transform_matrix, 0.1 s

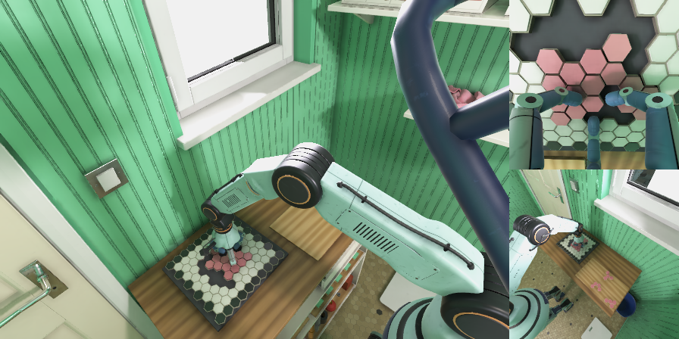R 573 129 21, -1 0 -100, 88 -48 -1, 38, tips 0 -27 132, 23 13 133, -23 14 132. Base. Camera 79 403 872, 57 -50 -65, -71 -69 -9
matrix: 0.476 0.879 -0.009 0.573 0.879 -0.476 0.002 0.129 -0.003 -0.009 -1.000 0.021; gripper: 0.038; thumb: 0.000 -0.027 0.132; index: 0.023 0.013 0.133; middle: -0.023 0.014 0.132
base: 0.000 0.000 0.000

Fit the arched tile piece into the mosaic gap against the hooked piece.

matrix: 0.476 0.879 -0.009 0.572 0.879 -0.476 0.002 0.125 -0.003 -0.009 -1.000 0.029; index: 0.024 0.013 0.133
